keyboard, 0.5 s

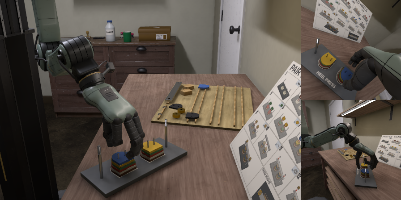R -82 370 660, 0 100 0, 75 0 -66, 62, tips 19 15 149, 31 97 150, 8 96 150, -13 49 80. Base. Camera 452, -1 35 94, 100 2 0

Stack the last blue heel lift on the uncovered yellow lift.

> d34 r51 w68
